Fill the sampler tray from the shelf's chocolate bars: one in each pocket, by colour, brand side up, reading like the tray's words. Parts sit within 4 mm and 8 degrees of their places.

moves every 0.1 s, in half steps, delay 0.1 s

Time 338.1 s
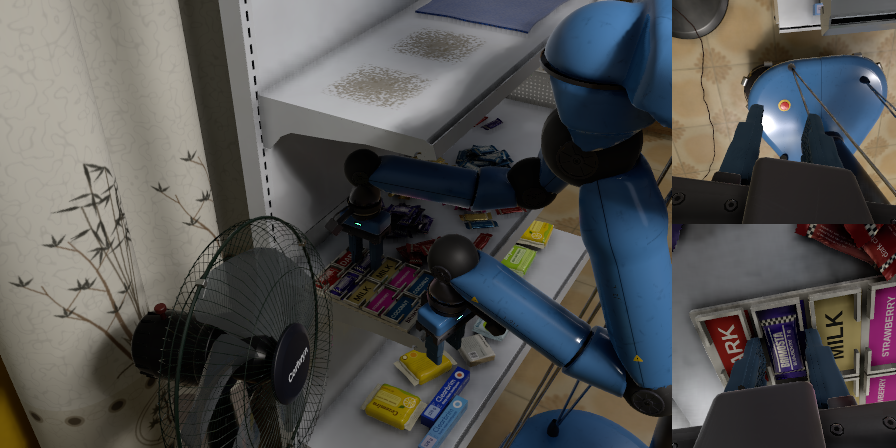C535 R507737551500600500582500443037e586682537 L538725472500599517576489564036e603691422

hold
hold
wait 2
R500488500
R504470503500500500504
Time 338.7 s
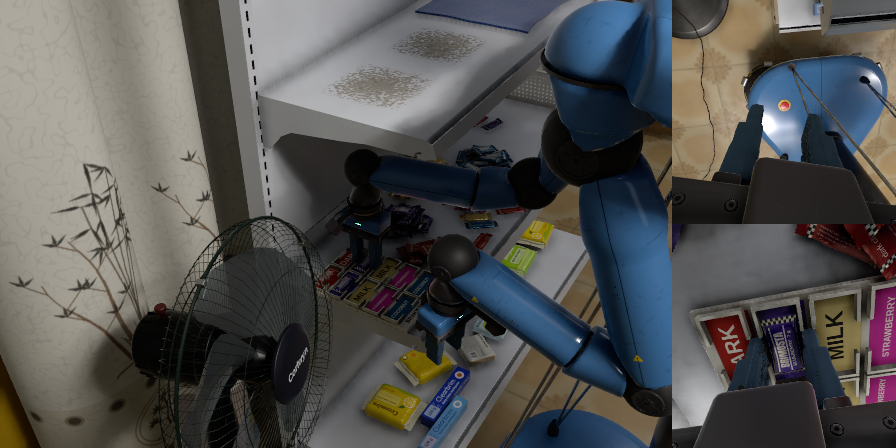C535 R507737551500600500582500443033e586682537 L538725472500599517576489564036e603691422

R514444511504502503500
R528426524505506505500
R551440541507508505500
R568464557507510505500
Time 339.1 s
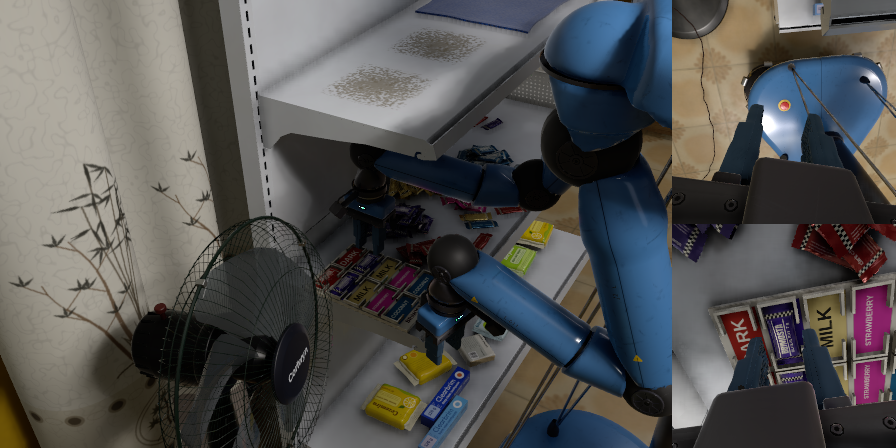C535 R510726553498600502581503442033e588684538 L538725472500599517576489564036e603691422

R577486564507508505500
R580496567507508505500
R582500568507508504500
R583500566507508505500
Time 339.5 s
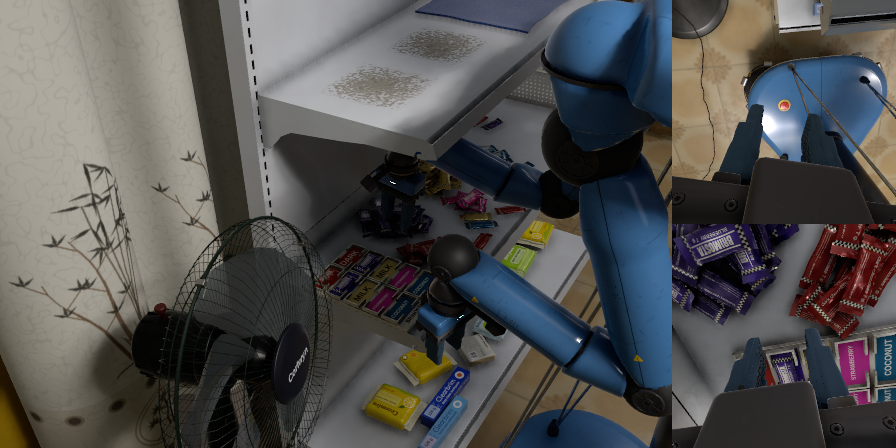C535 R526721566493599508577510437037e602690539 L538725472500599517576489564036e603691422

R581500565505508505500
R580500567505508505500
R580500567507508505500
R579500565507508505500
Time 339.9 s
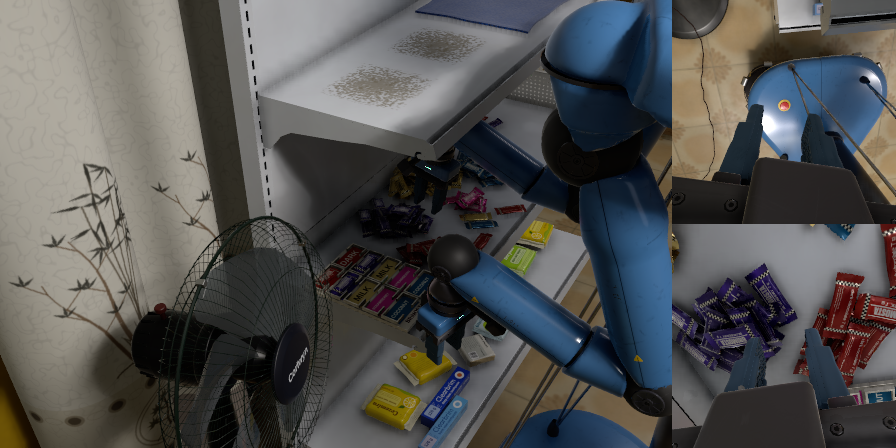C535 R544721581489599513573516433037e615695539 L538725472500599517576489564036e603691422

R579500565507508505500
R579502565507508505500
R577506562507508505500
R568512557507508505500
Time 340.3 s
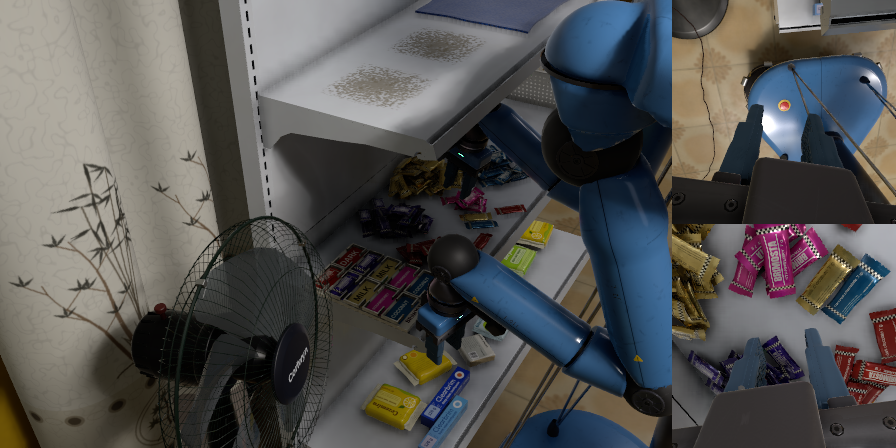C535 R561721595485597518567523430037e625697537 L538725472500599517576489564036e603691422

R540516537
R511516515
hold
hold
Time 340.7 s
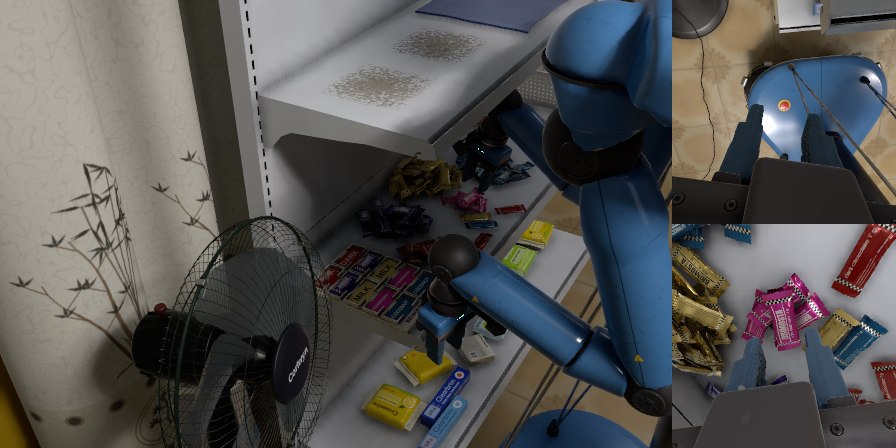C535 R571724603483596521564527428037e630697535 L538724472500599517576489564036e603691422

R500500500
hold
R500502502
R499510504502500498500
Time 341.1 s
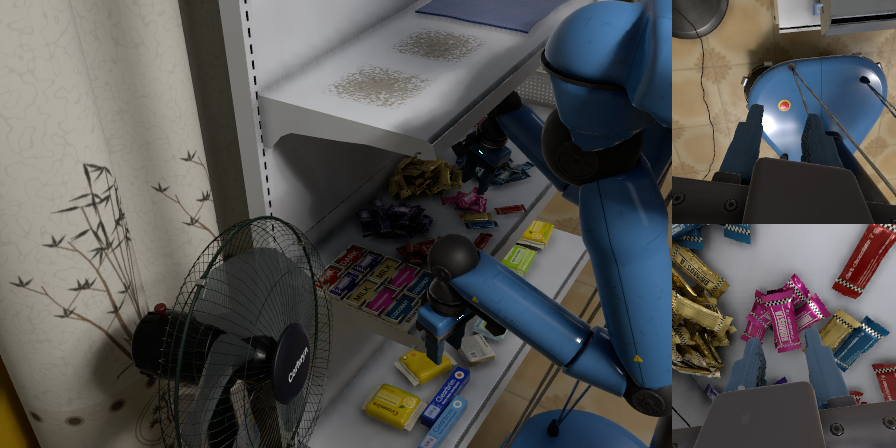C535 R571725603483596521564527428037e630697535 L538724472500599517576489564036e603691422

R497522505505500497500
R495532507509500494500
R494536509509500494500
R496530507505500495500
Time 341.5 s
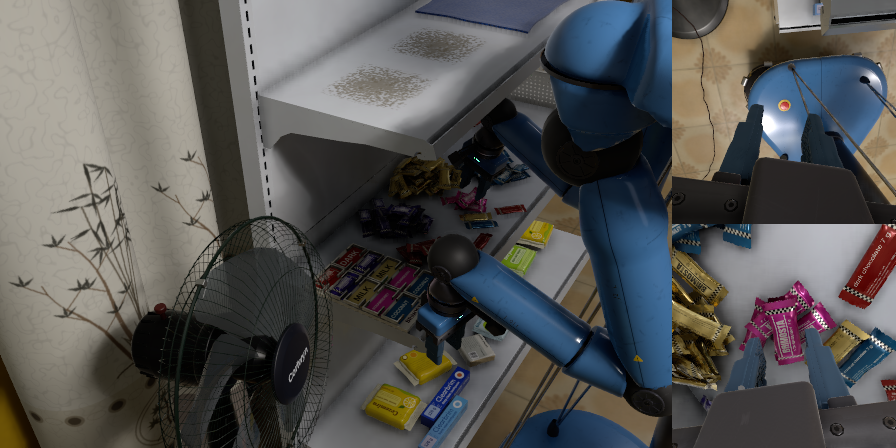C535 R570730605487596526565528430037e630697534 L538725472500599517576489564036e603691422

R499520506502500498500
R497512504
R500510502
hold
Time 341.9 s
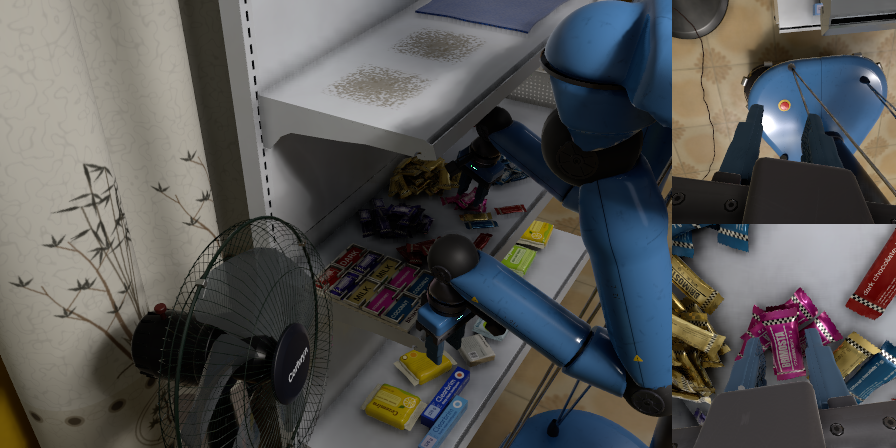C535 R569735606488595528566528430037e630697534 L538725472500599517576489564036e603691422

hold
R500500500500500500484
hold
hold
hold
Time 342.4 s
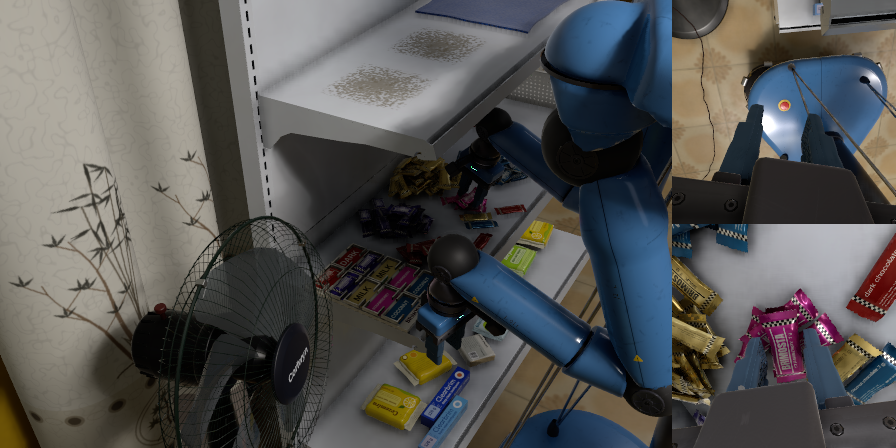C535 R569735606488595528566529430028e630697534 L538725472500599517576489564036e603691422

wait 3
R500498500500500500490
hold
hold
R500500500
hold
hold
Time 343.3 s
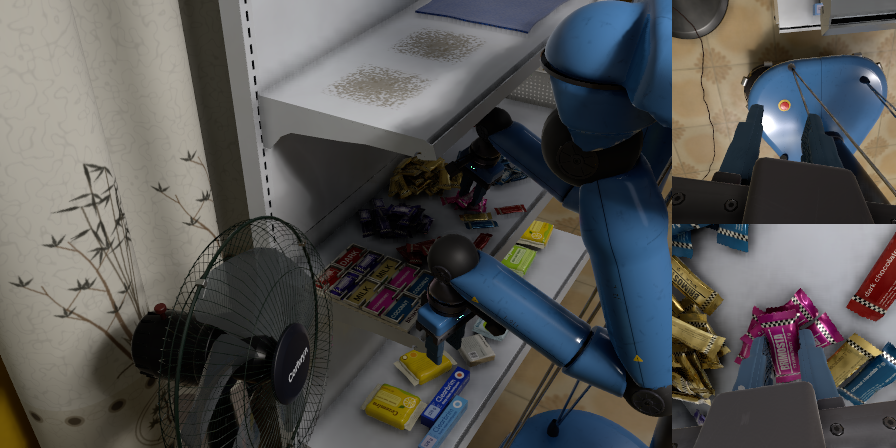C535 R569735606488595528566529430027e630697534 L538725472500599517576489564036e603691422

hold
R500488498
R499472494
R490446480498496498500
R479432463495494495500
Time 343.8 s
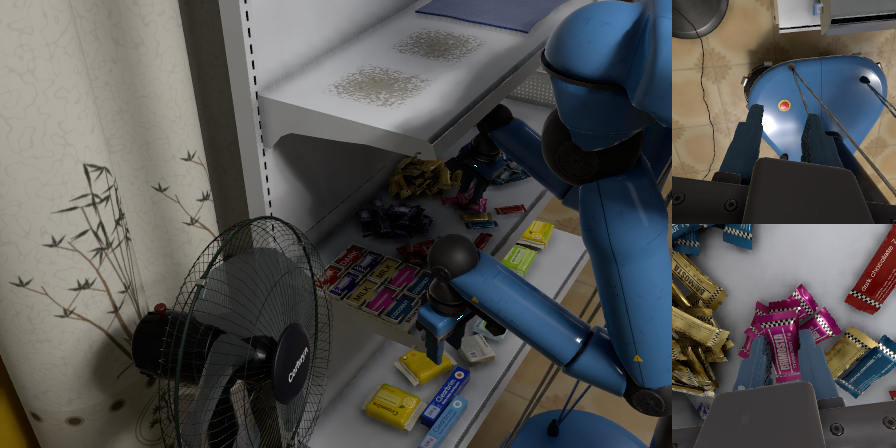C535 R569731605488595527566528430027e630697534 L538725472500599517576489564036e603691422

R462448443493494495500
R450476425491494496500
R444492415491494496500
R442498413493494496500
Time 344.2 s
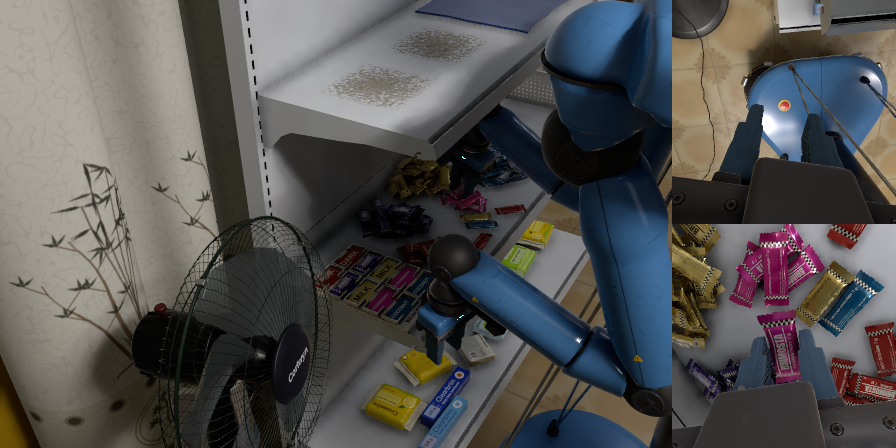C535 R560721592490597522570523432027e626697536 L538725472500599517576489564036e603691422

R444500413493494496500
R444500413493494496500
R442500415493494496500
R440500414492494498500
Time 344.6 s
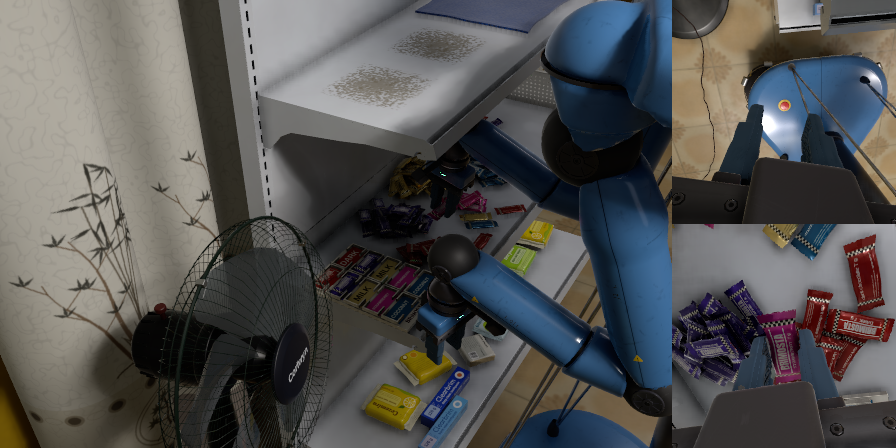C535 R548721573492598518574517435027e621696535 L538725472500599517576489564036e603691422

R442500413492494500500
R442500413492494500500
R442500413492494500500
R442500413492494500500
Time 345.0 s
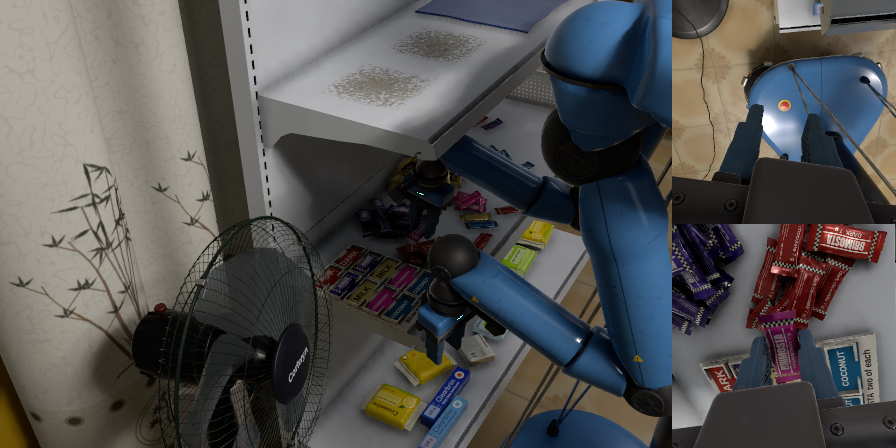C535 R535721554493599512577513437027e613695534 L538725472500599517576489564036e603691422

R442500415492494498500
R442500415491494496500
R444500413491494492500
R448508416492494490500
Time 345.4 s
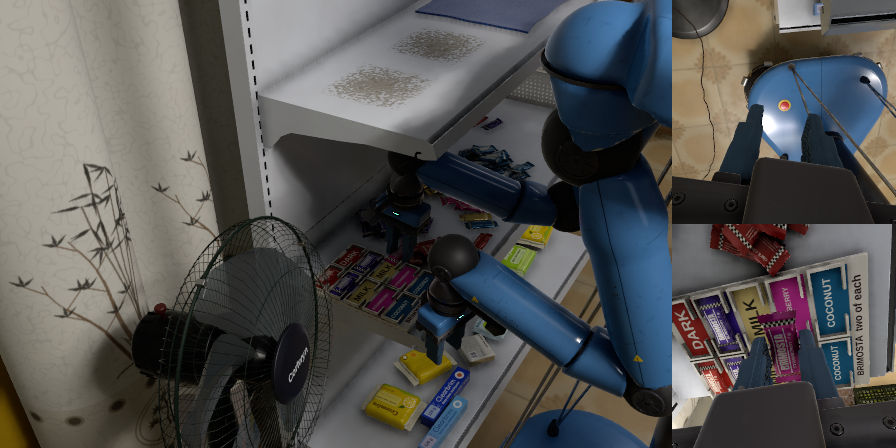C535 R522722535495600506580508440027e602691530 L538725472500599517576489564036e603691422

R455534432491494494500
R467558451493494496500
R485550473
R495528493498500502500
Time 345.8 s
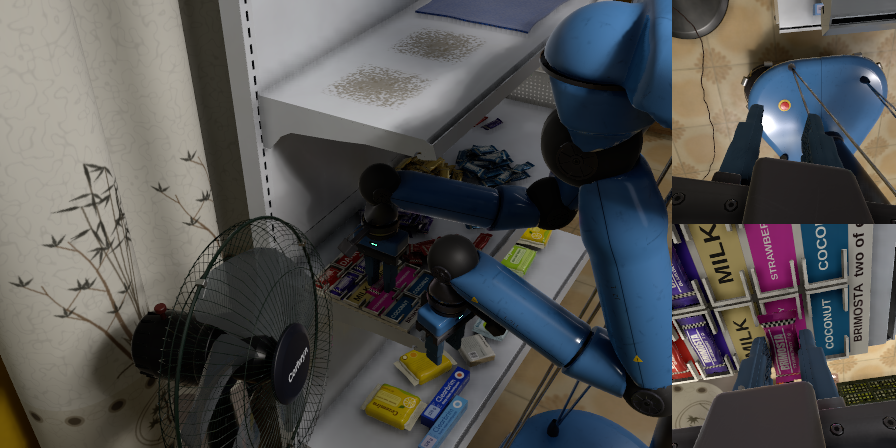C535 R513730521501600501582500443027e592686526 L538725472500599517576489564036e603691422

hold
hold
R500500500
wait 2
R500504500
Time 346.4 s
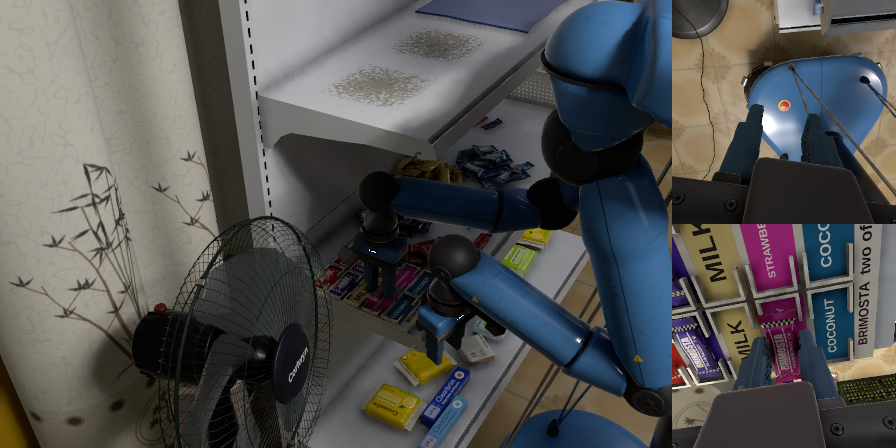C535 R513732521500600500582501443027e592687526 L538725472500599517576489564036e603691422

R500510500
R500512500500498500500
R500514498
R500512498
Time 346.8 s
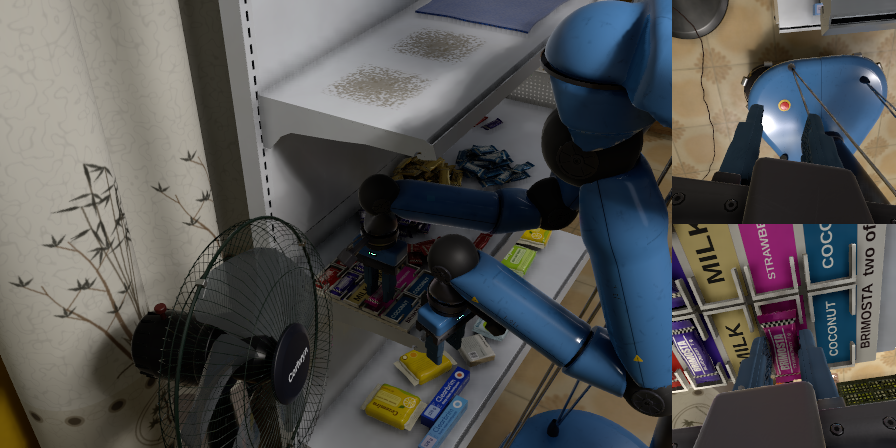C535 R513734521500600500582500443027e592687526 L538725472500599517576489564036e603691422

R500510500
R500508500
R502506500498500500510
R500504500500500500506
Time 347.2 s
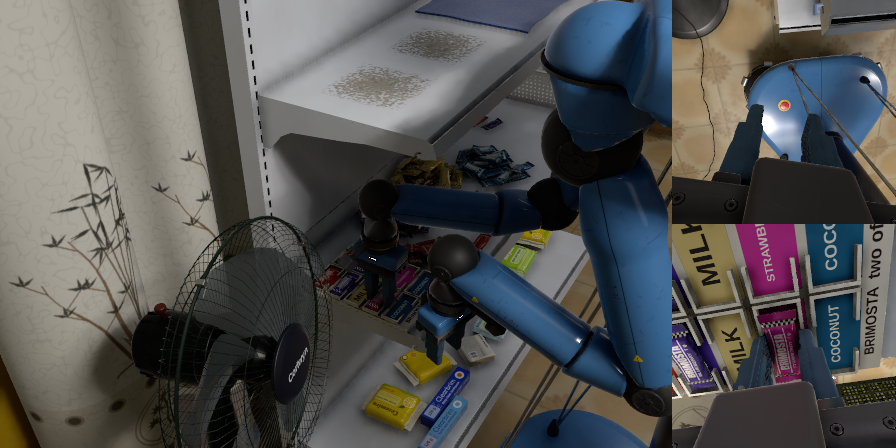C535 R513737521500600500583500444027e593687526 L538725472500599517576489564036e603691422

hold
R500498500500500500500
hold
hold
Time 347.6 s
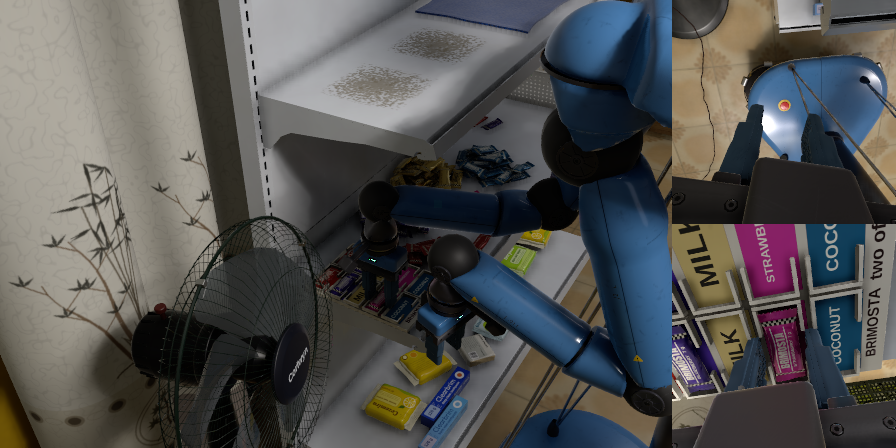C535 R513737521500600500583500444036e593687526 L538725472500599517576489564036e603691422

hold
hold
hold
R500488500
R504472503500500500504
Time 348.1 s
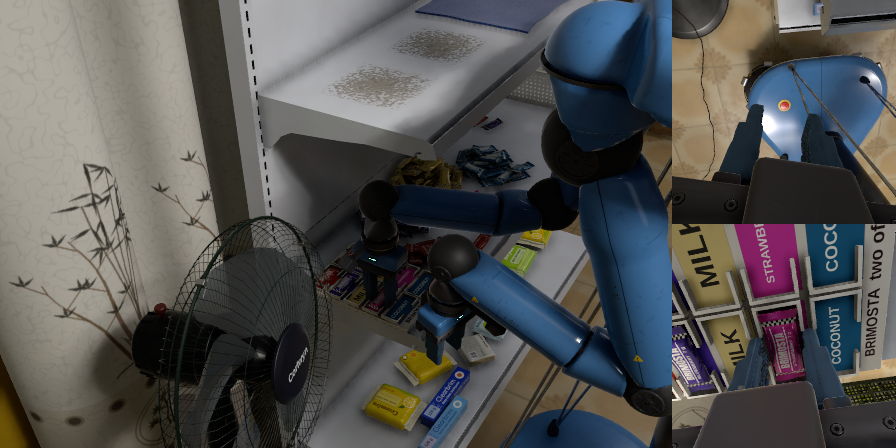C535 R513737521500600500583500444033e593687526 L538725472500599517576489564036e603691422

R512444511499500504500
R526426524499498506500
R547440542500498508500
R564466558502498509500
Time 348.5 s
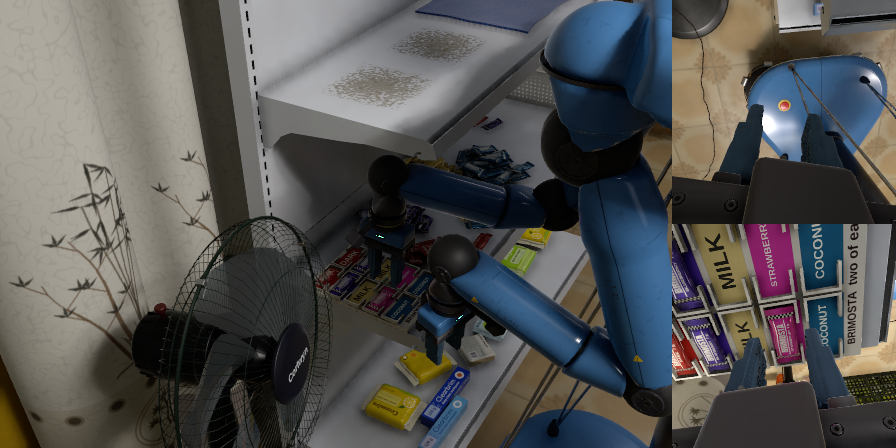C535 R517724525496600499583503444037e595688527 L538725472500599517576489564036e603691422

R574488568502498509500
R576498570502498509500
R576502568503498507500
R576500568503498505500
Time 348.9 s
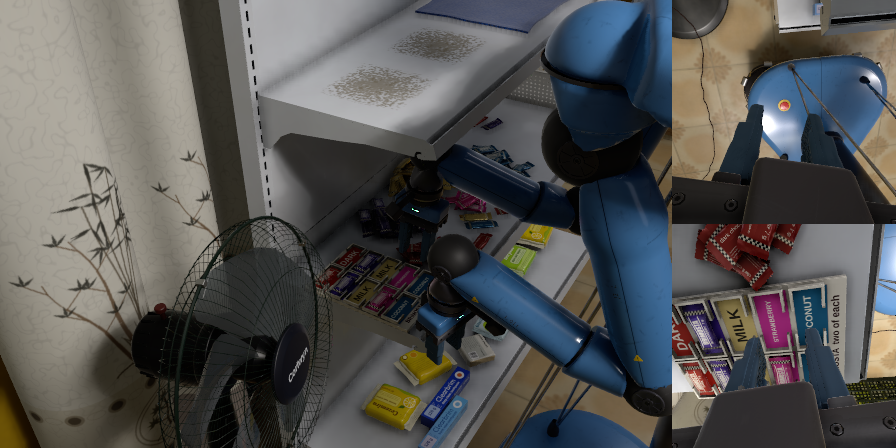C535 R533721539489599501583510446037e611694531 L538725472500599517576489564036e603691422

R578500571504498503500
R578502571506498501500
R578502569506498499500
R580502569506498499500
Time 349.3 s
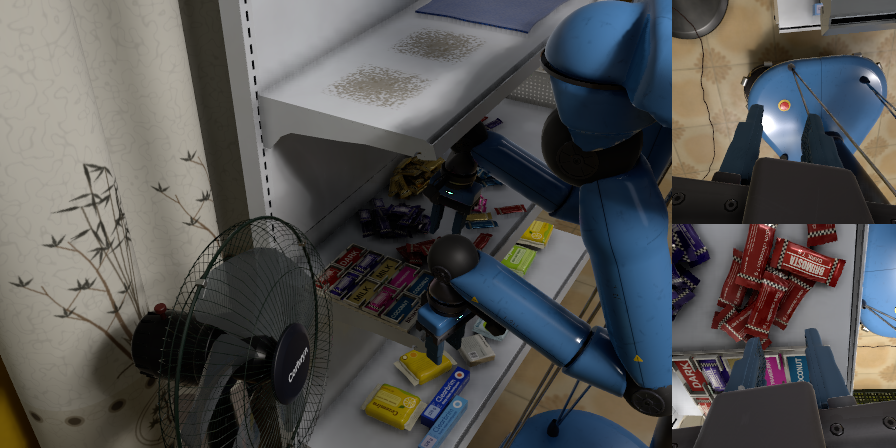C535 R550721554486599503584514447037e626697531 L538725472500599517576489564036e603691422

R580502571505500497500
R576508568504500493500
R564536556500498488500
R551564539497498485500
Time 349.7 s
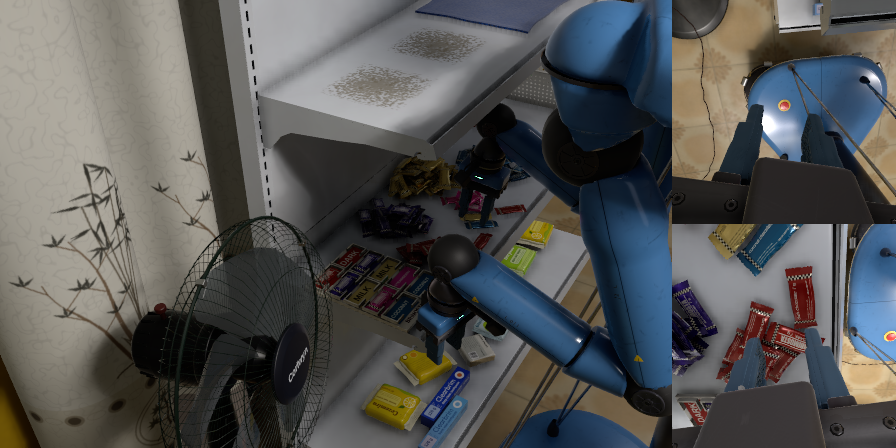C535 R566723569489599505585512448037e635698529 L538724472500599517576489564036e603691422

R529554520495498485500
R511528506493500486500
R502508500
hold
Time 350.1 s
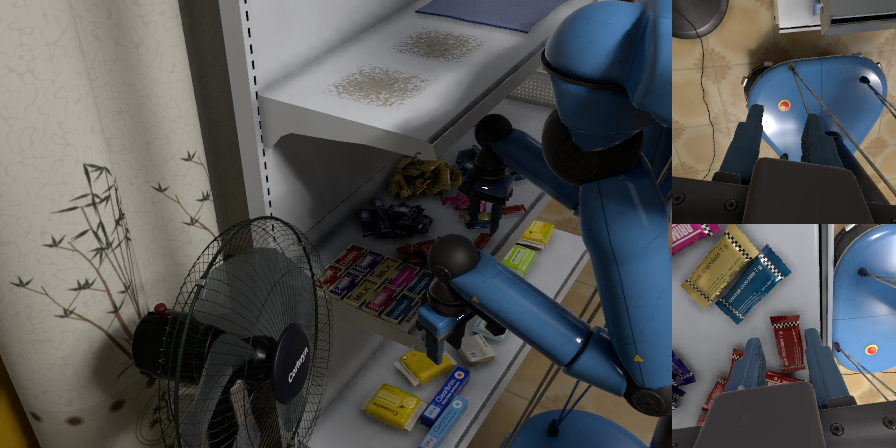C535 R572732573499600500586501449037e635698529 L538725472500599517576489564036e603691422

hold
R502500500
R502502500
R507508507500500498500
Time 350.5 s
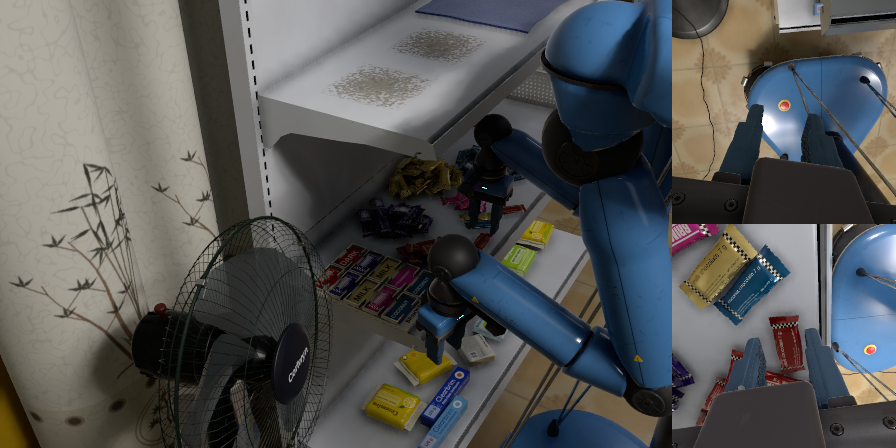C535 R572732573499600500586501449037e635698529 L538725472500599517576489564036e603691422

R509514514498502498500
R509518514
R506520509
R504520503
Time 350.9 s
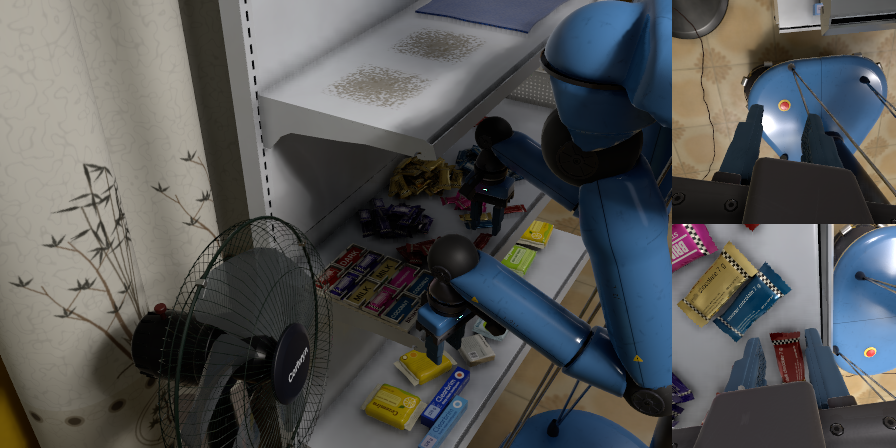C535 R574736575500600499585500448037e635698529 L538725472500599517576489564036e603691422

R500516500
R500514500
R500510500
R500506500
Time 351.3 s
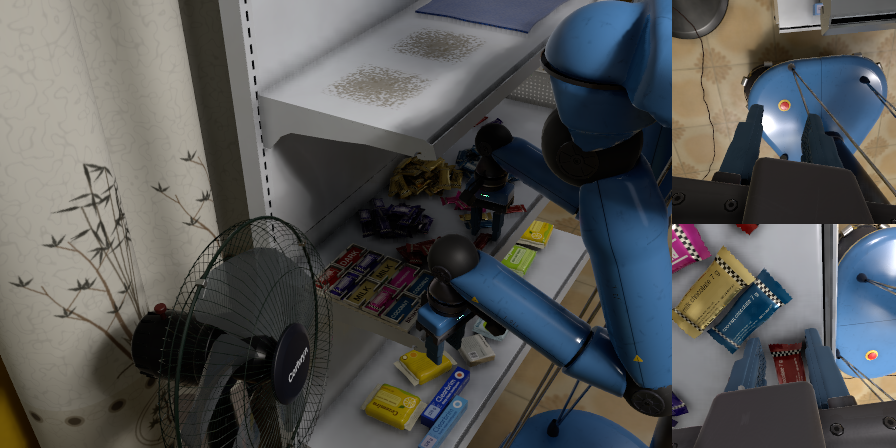C535 R574740575500600500585500448037e636698528 L538725472500599517576489564036e603691422

hold
hold
R500498500500500500484
hold
hold
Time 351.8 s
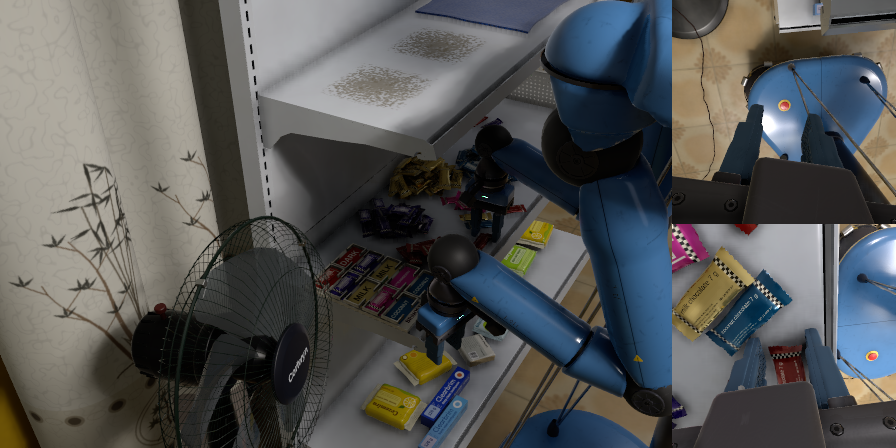C535 R574740575500600500585500448037e636698528 L538725472500599517576489564036e603691422

R500500500
hold
hold
R500488500500500500490
R500476500500498502500
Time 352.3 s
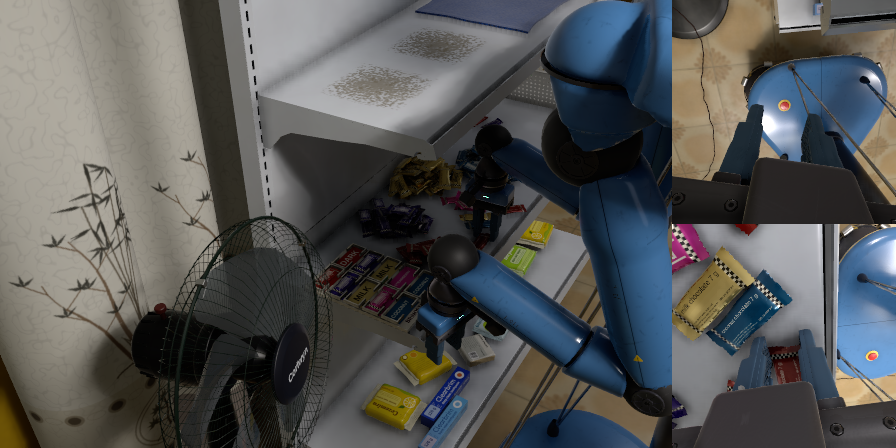C535 R574740575500600500585500448027e636698528 L538725472500599517576489564036e603691422

R496466497495490513500
R493462496491478527500 L499498504502500500500
R491460496489472535500 L499492526511500496500
R491460494488470538500 L497484556520498492500
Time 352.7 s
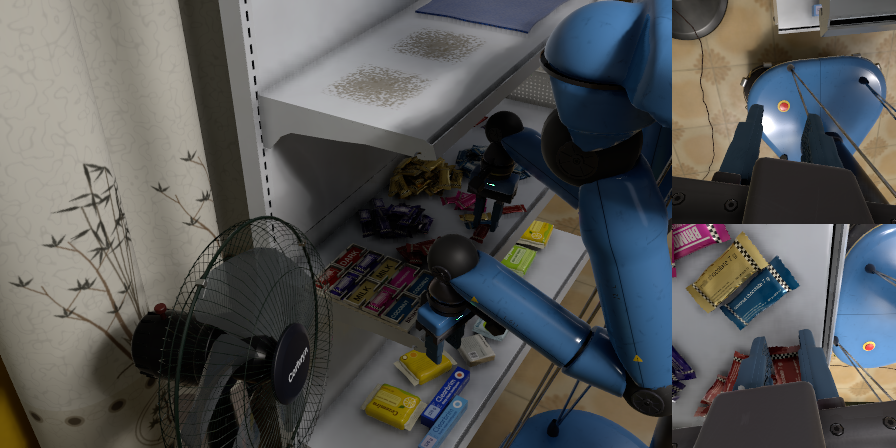C535 R573732575487599494590510458027e637698527 L538724473500598519576488564036e603691422

R485460493488470538500 L494476582527498487500
R480462490488470538500 L494470599534498482500
R474466487490470539500 L493466607539498479500
R471470482490470539500 L493466607539500479500
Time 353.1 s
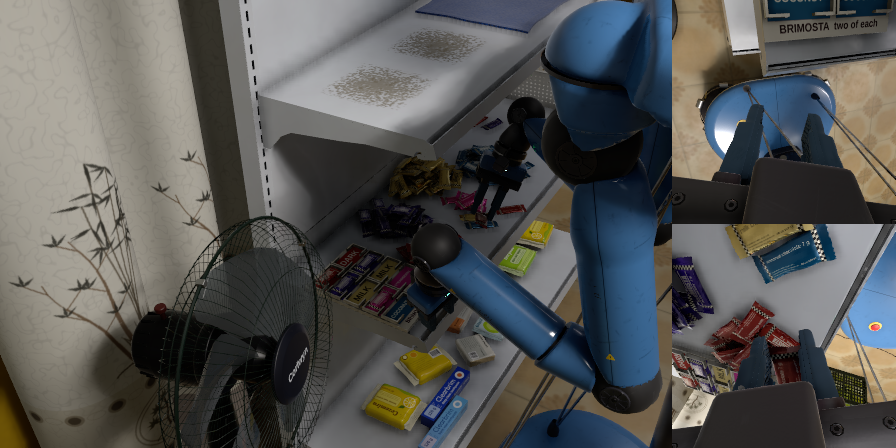C535 R569723573461590480591534477027e638697525 L537719492510591540573466560036e595694427

R466472479490470539500 L495464607537500479500
R460474478492470541500 L498464604537500477500
R458474475492472541500 L501470588536500473500
R460472476492472541500 L504474570533502470500
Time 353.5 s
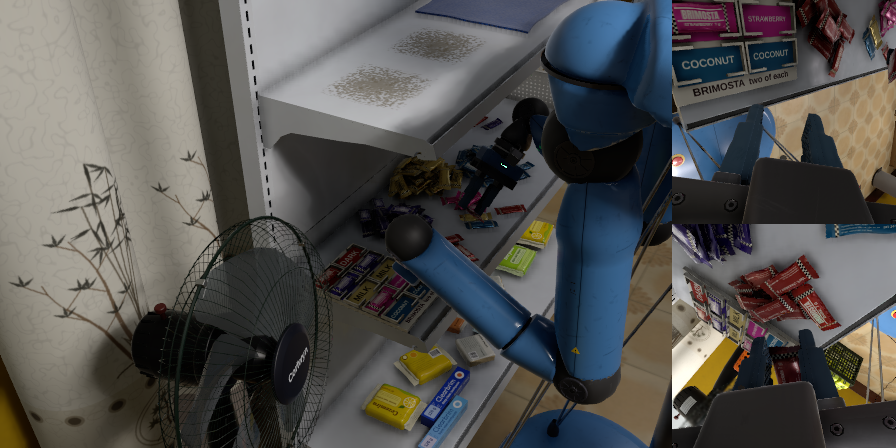C535 R561718568443573464580560494027e637697526 L536711514524574562565440547036e583697433

R462470476494472542500 L505476558531504467500
R462470476493474544500 L506478552529504465500
R460470474491476543500 L506478550527506465500
R460470474491478543500 L507478548526508462500
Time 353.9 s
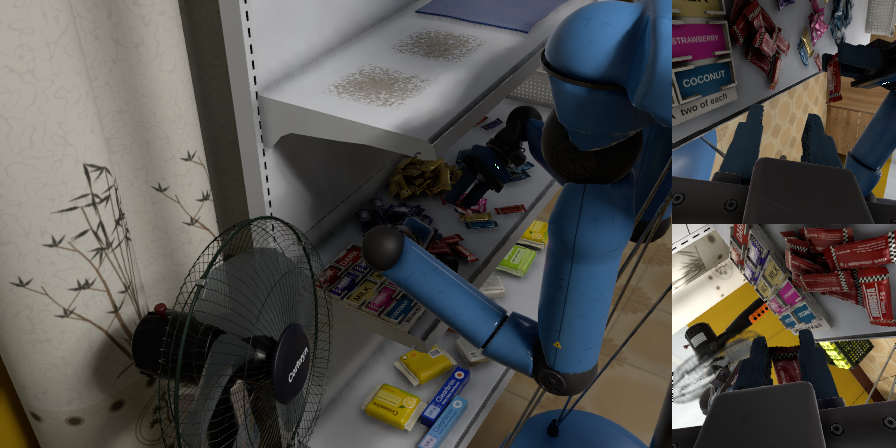C535 R552711563432551447557582505027e636698528 L537707527542551575547417530036e577697438

R462470476491478543500 L507480544524508462500
R464470476491478545500 L508480542522508462500
R464468476489480545500 L508480542520512461500
R464468476487484542500 L506480540518512463500
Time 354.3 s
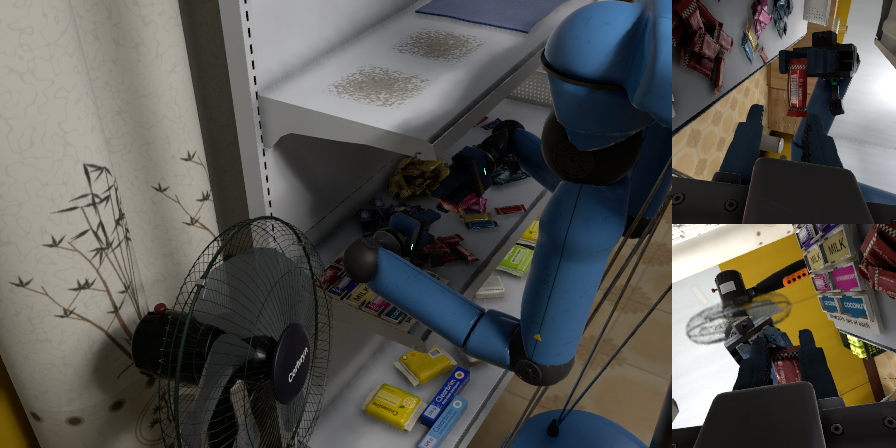C535 R544704557430523433525597506027e633697532 L539702537558522578522403511036e570697443

R469472482491488537500 L506482532515510468500
R478480485493490527500 L504486523511508476500
R489488492495494515500 L502492513507506487500
hold
